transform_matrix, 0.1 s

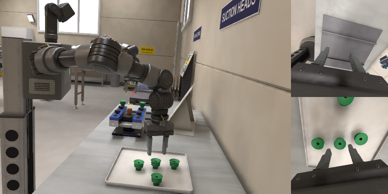R 548 -483 66, 0 0 -100, -99 -16 0, 52. L 528 390 167, 0 0 -100, 97 -25 0, 61. Base. Camera 328 -1397 450, 17 97 -18, 98 -16 7
right matrix: 0.158 -0.987 -0.002 0.548 -0.987 -0.158 0.000 -0.483 -0.001 0.002 -1.000 0.066; gripper: 0.052
left matrix: 0.246 0.969 -0.004 0.528 0.969 -0.246 0.000 0.390 -0.001 -0.004 -1.000 0.167; gripper: 0.061
base: 0.000 0.000 0.000

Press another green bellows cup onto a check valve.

right matrix: 0.158 -0.987 0.001 0.548 -0.987 -0.158 -0.006 -0.489 0.006 0.000 -1.000 0.065
left matrix: 0.245 0.970 -0.003 0.528 0.970 -0.245 0.000 0.390 -0.001 -0.003 -1.000 0.166
